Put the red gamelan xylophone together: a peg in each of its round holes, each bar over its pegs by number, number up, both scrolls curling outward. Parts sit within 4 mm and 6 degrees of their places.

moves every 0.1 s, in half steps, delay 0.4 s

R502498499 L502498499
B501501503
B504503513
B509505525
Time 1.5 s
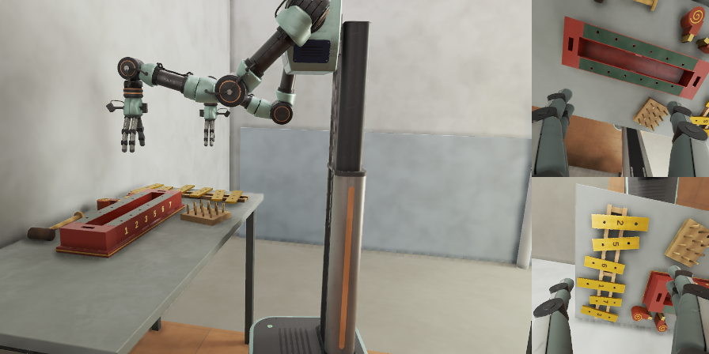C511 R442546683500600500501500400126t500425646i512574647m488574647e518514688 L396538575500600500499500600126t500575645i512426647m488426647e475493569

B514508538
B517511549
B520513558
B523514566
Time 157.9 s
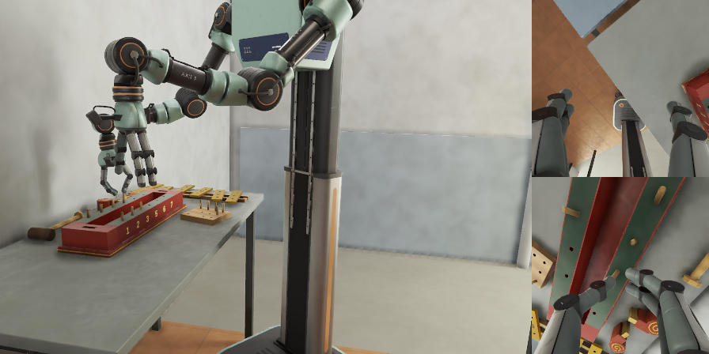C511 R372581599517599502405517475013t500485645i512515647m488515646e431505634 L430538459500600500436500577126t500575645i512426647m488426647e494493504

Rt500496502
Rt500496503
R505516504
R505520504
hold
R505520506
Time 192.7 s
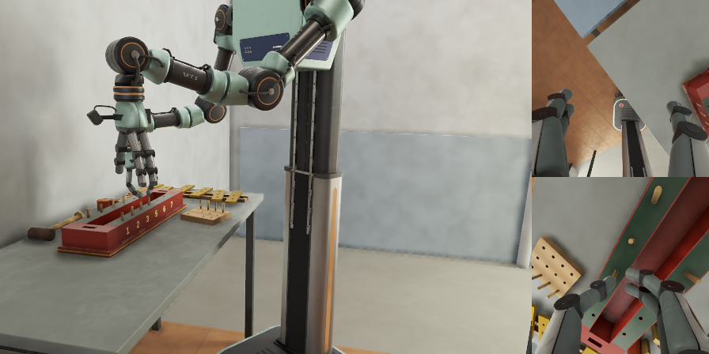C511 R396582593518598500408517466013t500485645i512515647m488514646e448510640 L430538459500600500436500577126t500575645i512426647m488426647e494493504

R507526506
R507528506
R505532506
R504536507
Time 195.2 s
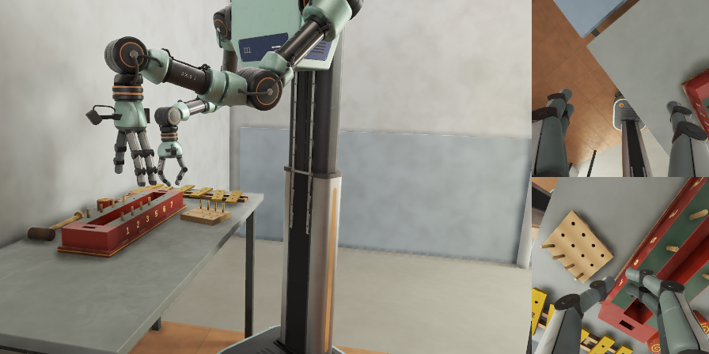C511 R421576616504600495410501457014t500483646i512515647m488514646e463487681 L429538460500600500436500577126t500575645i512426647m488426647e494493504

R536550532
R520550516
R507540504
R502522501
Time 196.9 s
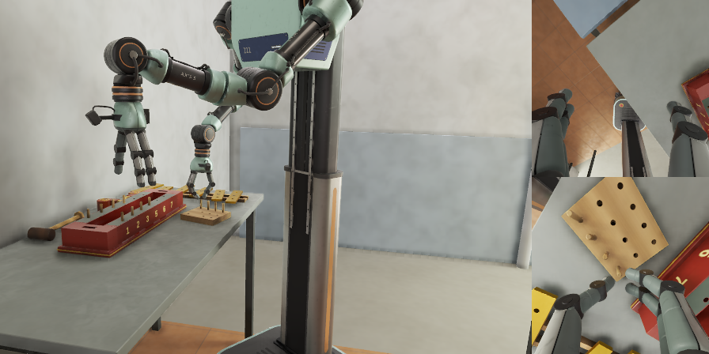C511 R438594633496600491413492451014t500483646i512515647m488514646e482485682 L429538459500600500436500577126t500575645i512426647m488426647e494493504

hold
hold
R502498501
hold
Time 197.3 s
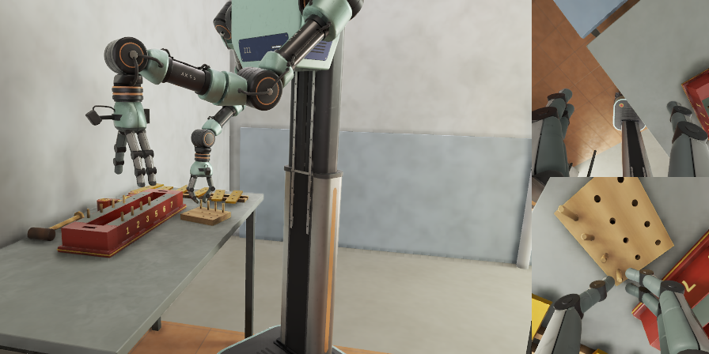C511 R438597632496600491413492451014t500483646i512515647m488514646e483486680 L429538459500600500436500577126t500575645i512426647m488426647e494493504

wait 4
Rt500506500i500495500m500496501
hold
R500498500t500506500i500494500m500495500
Rt500506500i500494500m500494500
Rt500506500i500494500m500494500
Rt500502499i500498499m500499499
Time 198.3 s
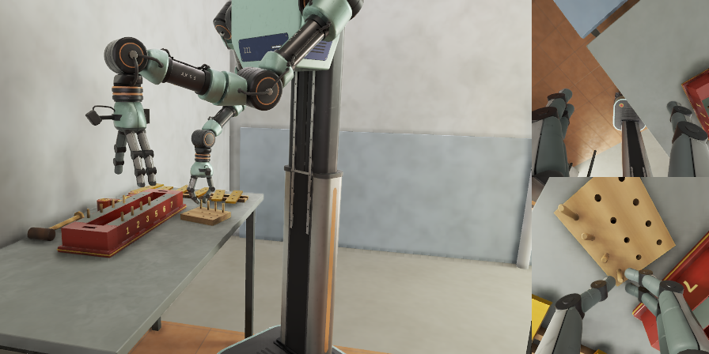C511 R439598632496600491413492451007t500488646i512512647m488512647e483487680 L429538459500600500436500577126t500575645i512426647m488426647e494493504

Rt500504497i500496497m500498498
Rt500507496i500493496m500497498
Rt500508496i500492497m500496498
Ri500492497
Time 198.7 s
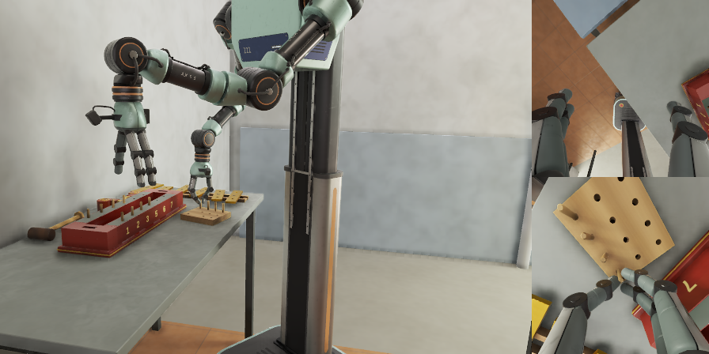C511 R438597632496600491413492451000t500491647i512510648m488506647e483486680 L429538459500600500436500577126t500575645i512426647m488426647e494493504

hold
hold
Rt500511495i500488495m500496498
R502496501t500514493i500485494m500493497
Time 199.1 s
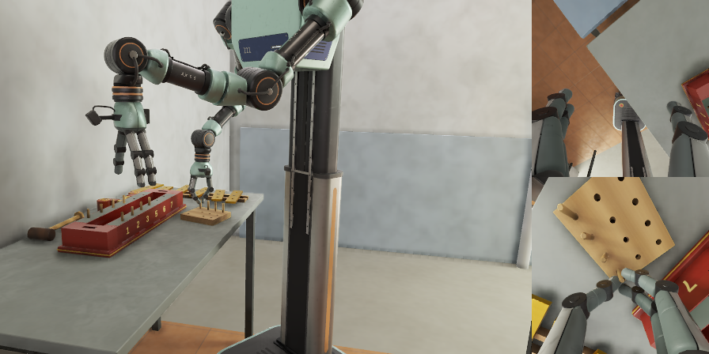C511 R438598632496600491413492451000t500493645i512510647m488504645e483487680 L429538459500600500436500577126t500575645i512426647m488426647e494493504

R502482501t500514493i500484493m500493497
R504466501
R502450501t500514493m500494497
R500438500500502500500
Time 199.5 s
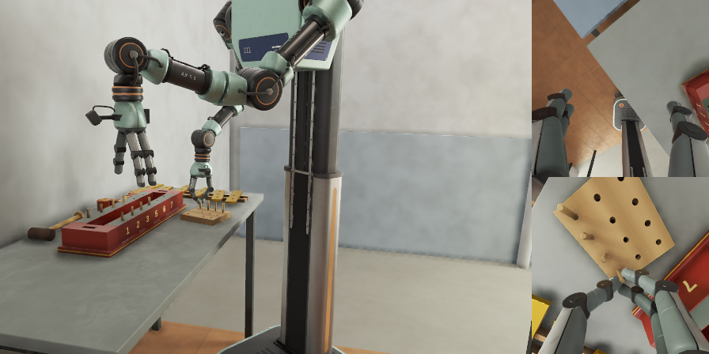C511 R438597632496600491413492452000t500494645i512510647m488502644e483486680 L429538459500600500436500577126t500575645i512426647m488426647e494493504

R490422497500504500500
R477416493500506500500
R454428486500506500500
R431442479500508500500
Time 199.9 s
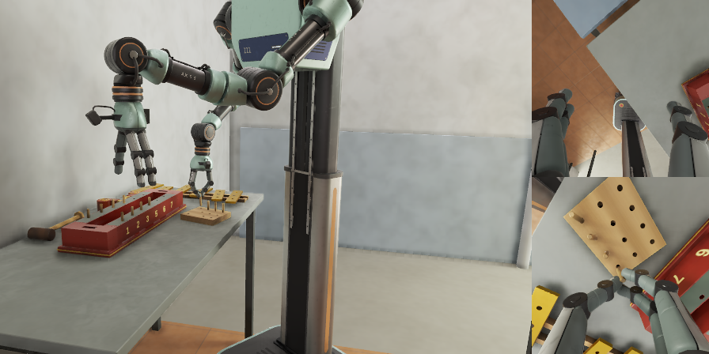C511 R438588632496600491413492452000t500494645i512510647m488501644e478479687 L429538459500600500436500577126t500575645i512426647m488426647e494493504

R412460474500508500500
R404474473500508500500
R401486475499508502500t500513493i500483492
R400492472499508502500
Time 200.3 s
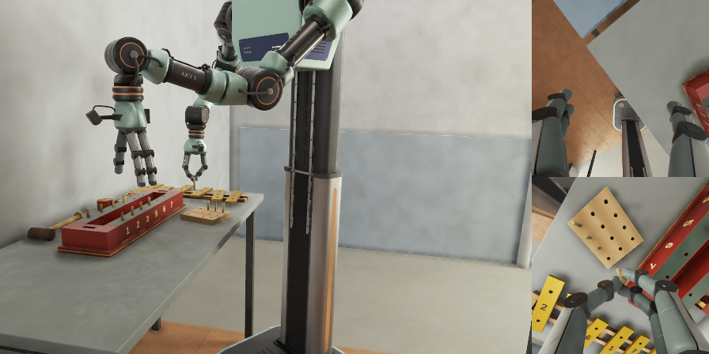C511 R429572630496600492410492456000t500494645i512510647m488501644e452464693 L429538460500600500436500577126t500575645i512426647m488426647e494493504

R402496473499508502500
R402498473500506500500
R407504474500506500500
R414512474499508502500
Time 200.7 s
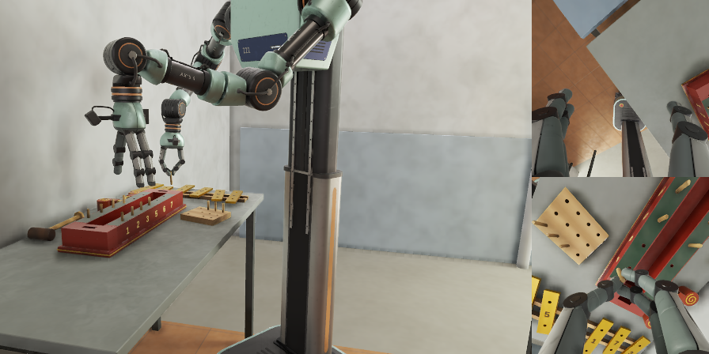C511 R407569624495600492408492462000t500494645i512510647m488501644e441467688 L429538459500600500436500577126t500575645i512426647m488426647e494493504

R435522481
R454530486
R478526496
R496520501
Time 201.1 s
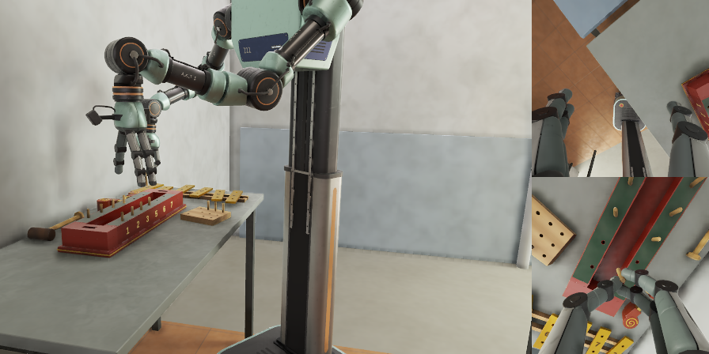C511 R386571619495600492406493467000t500494645i512510647m488501644e441483677 L429538459500600500436500577126t500575645i512426647m488426647e494493504

R501514502
R501510502
R501506502
R502504501
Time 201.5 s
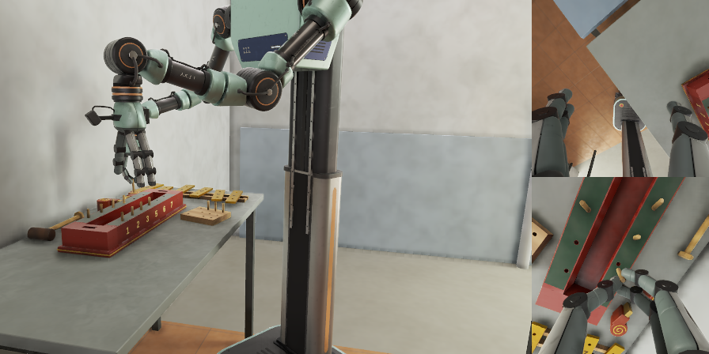C511 R379577617494600492406492467000t500494645i512510647m488501644e442492669 L429538459500600500436500577126t500575645i512426647m488426647e494493504

R502504501
hold
hold
hold
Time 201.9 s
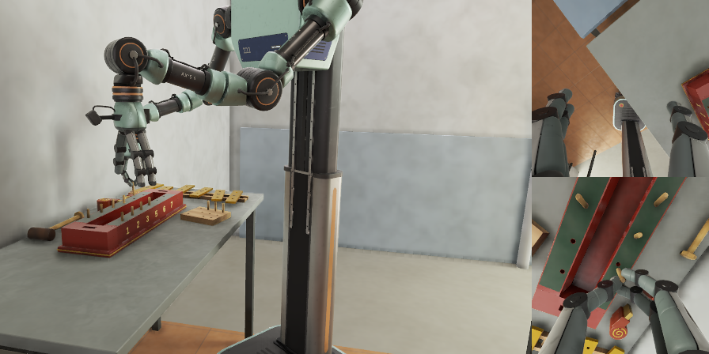C511 R379579618494600492406492467000t500494645i512510647m488501644e442494668 L429538459500600500436500577126t500575645i512426647m488426647e494493504

Rt500512494i500482491
hold
hold
hold
hold
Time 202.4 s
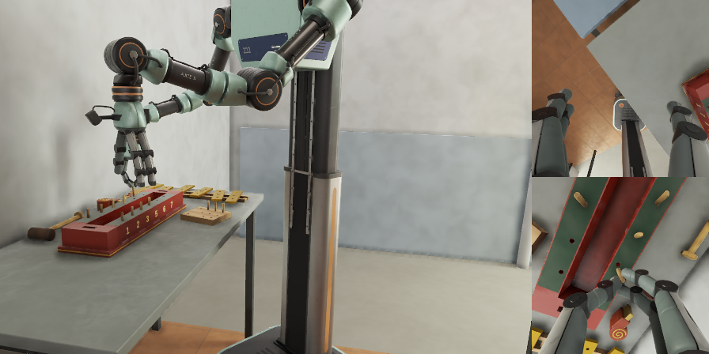C511 R379579618494599492406492467000t500494645i512509647m488501644e443494668 L429538459500600500436500577126t500575645i512426647m488426647e494493504

hold
R507502498499500504500
R510504495496500507500
R510506495496500507500
R506504495496500507500
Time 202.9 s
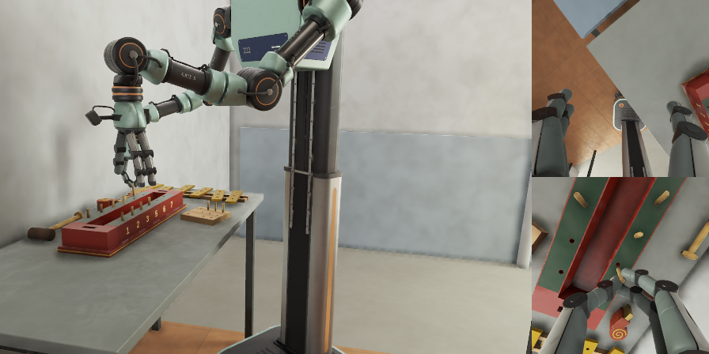C511 R379579618494599492406492467000t500494645i512509647m488501644e443494668 L429538459500600500436500577126t500575645i512426647m488426647e494493504

R505504497
R504506499
R502508501
R502506501
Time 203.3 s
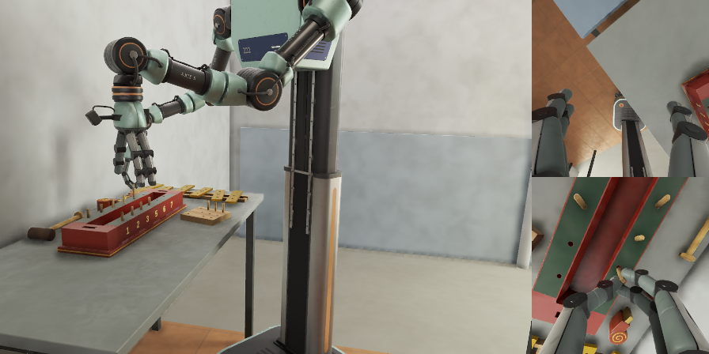C511 R380581616489599489406486467000t500494645i512509647m488501644e445494669 L429538459500600500436500577126t500575645i512426647m488426647e494493504

R504504501
hold
hold
R504500501t500509496i500486494m500496498
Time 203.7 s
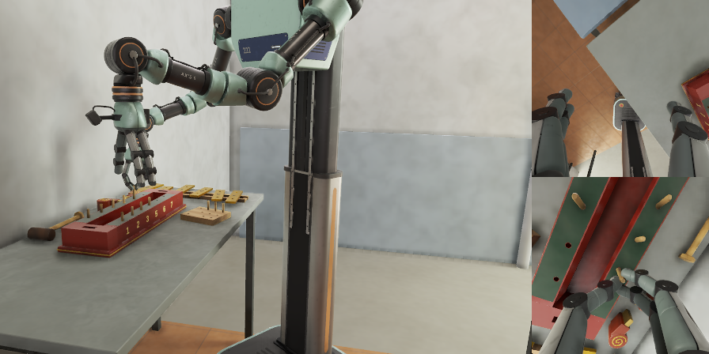C511 R380582616489599489407486467000t500494645i512509647m488501644e446495668 L429538459500600500436500577126t500575645i512426647m488426647e494493504

R502498501t500503499i500495498m500498499
R502498501t500499500i500501500m500501500
Rt500498500i500502500m500502500
Rt500497500i500503500m500504500
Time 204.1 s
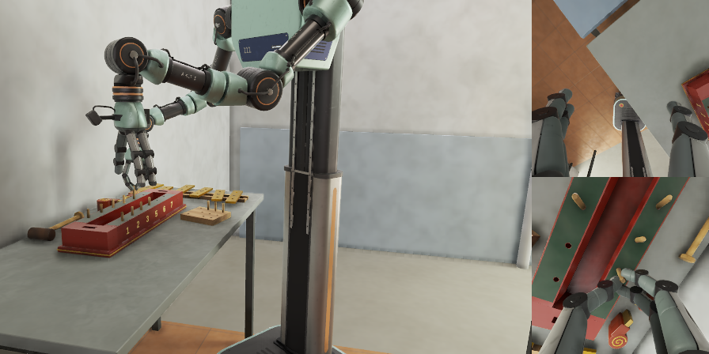C511 R380582616489599489407486467000t500494645i512509647m488501644e446495668 L429538459500600500436500577126t500575645i512426647m488426647e494493504

Rt500496500i500504500m500505500
R504494501t500493500i500505500m500508502
R504490501i500503499m500508502
R502488499i500501500m500507502
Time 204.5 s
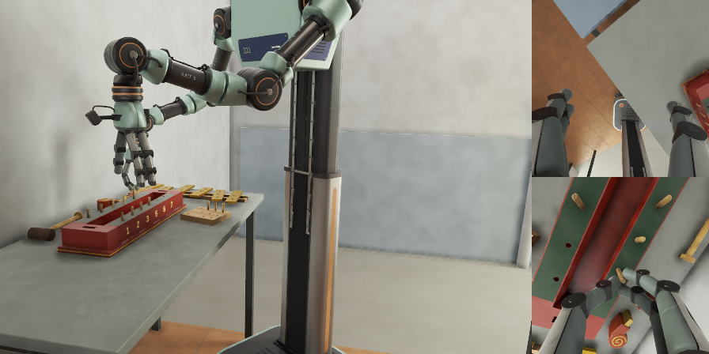C511 R380582616489599489407486467000t500491645i512512647m488503644e446495668 L429538459500600500436500577126t500575645i512426647m488426647e494493504

R502486499i500499500
Rm500503501
R502494501
hold
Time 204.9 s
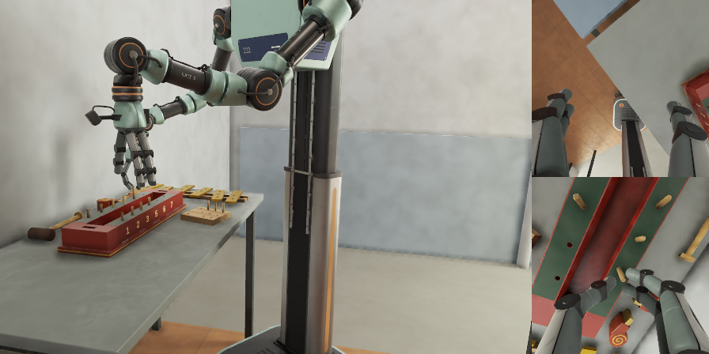C511 R381581616489599489407486467012t500485645i512516646m488512646e445494669 L429538460500600500436500577126t500575645i512426647m488426647e494493504

hold
R502484499502500492500
R499472498507498483500
R493474496509498478500
R487484494509498476500
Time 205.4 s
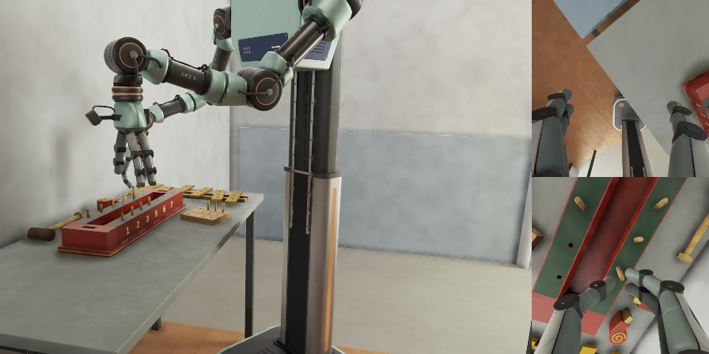C511 R380580616489599489406486468013t500484645i512515647m488515646e445493670 L429538459500600500436500577126t500575645i512426647m488426647e494493504

R486492490510498474500
R487498488509498476500
R488502490505500483500
R492504493503500490500
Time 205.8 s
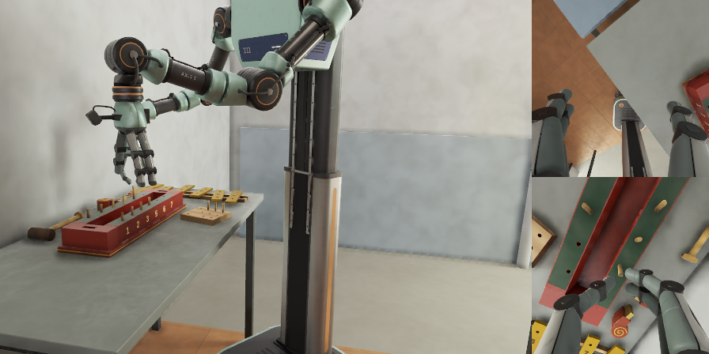C511 R379575616504600494406501466013t500484645i512515647m488515646e439495664 L429538459500600500436500577126t500575645i512426647m488426647e494493504

R499506498
R502506499
R502506501
R502508501
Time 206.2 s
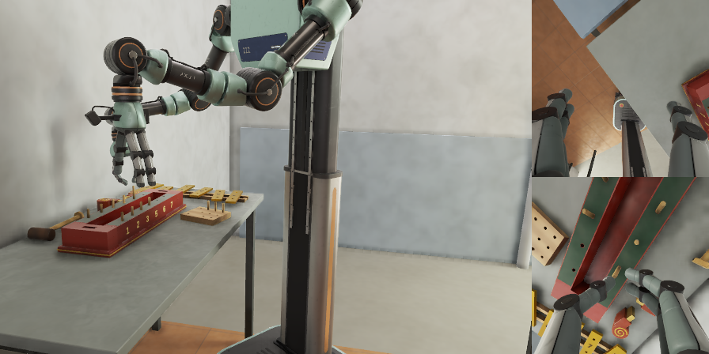C511 R376576614518598498407516466013t500484645i512515647m488515646e433499653 L429538459500600500436500577126t500575645i512426647m488426647e494493504

hold
hold
hold
R504504499t500499501
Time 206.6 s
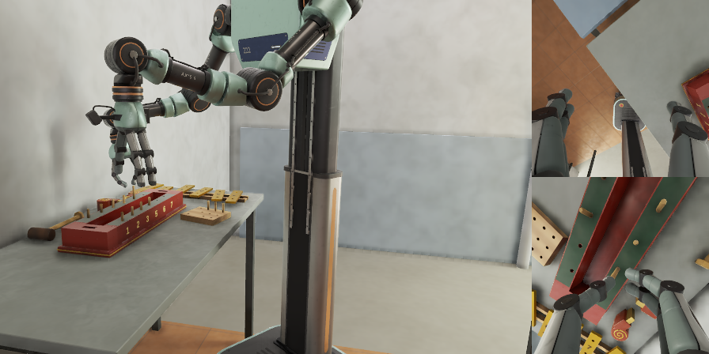C511 R376578614518598499407516466013t500484645i512515647m488515646e434500652 L429538460500600500436500577126t500575645i512426647m488426647e494493504

R506512500
R506518500
R506522502
R505520504
Rt500498502
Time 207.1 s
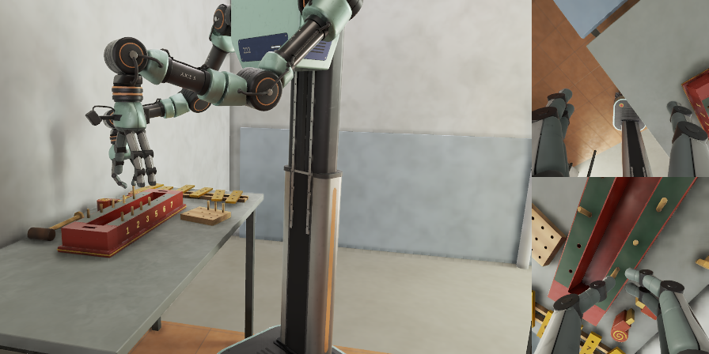C511 R376579614517598499407516466013t500485645i512515647m488515646e434500651 L429538459500600500436500577126t500575645i512426647m488426647e494493504

hold
Rt500497503
Rt500496503
Rt500495503
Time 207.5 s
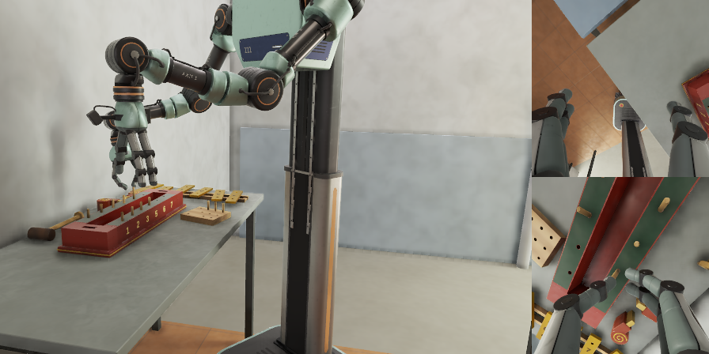C511 R377580613518598499408516465012t500486644i512515647m488515646e434501650 L430538459500600500436500577126t500575645i512426647m488426647e494493504

R505522504
R505528504t500494503
hold
Rt500494504
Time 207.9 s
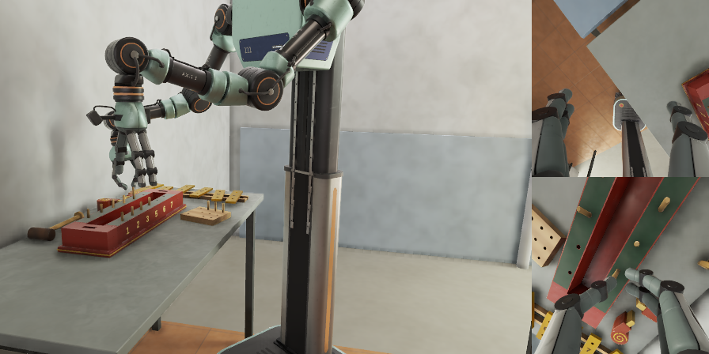C511 R377580613518598499408516465011t500486644i512515647m488515646e434501650 L430538459500600500436500577126t500575645i512426647m488426647e494493504

R505522506
Rt500494504
hold
R505524506
